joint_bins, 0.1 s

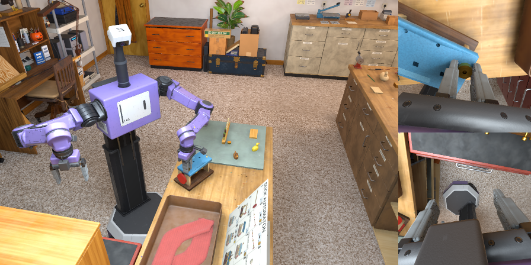R joints 144 85 60 99 -22 -147 109, 418 -482 333, 0 0 -100, -57 -82 0, 94. L joints 72 20 107 88 -65 -123 -55, 511 32 131, 0 -1 -100, 32 -95 1, 24. Torso joints 801. Base. Camera 1393 -713 1130, -60 57 -56, 69 72 -1

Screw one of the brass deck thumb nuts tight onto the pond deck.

128 128 128 128 128 128 128 255 127 129 129 128 128 129 126 92 128 128 128 128
